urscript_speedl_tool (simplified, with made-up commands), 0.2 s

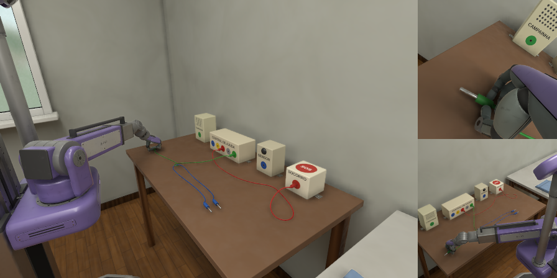R -374 554 1349, -10 99 14, 81 0 59, 0, tips 18 34 103, 19 60 104, 7 37 86, -9 31 79, -18 32 70. Base. Camera 549, -2 34 94, 100 5 0

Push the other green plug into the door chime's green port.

speedl(in_tool([-0.003, 0.001, 0.003, 0.00, 0.00, 0.00]), a=5)
rq_move(255)
set_thumb([0.005, 0.048, -0.032])
set_index([0.014, -0.062, -0.040])
set_middle([0.000, -0.011, -0.021])
set_ring([0.000, -0.004, -0.016])
set_little([0.004, -0.006, -0.022])
set_base([0.000, 0.000, 0.00])
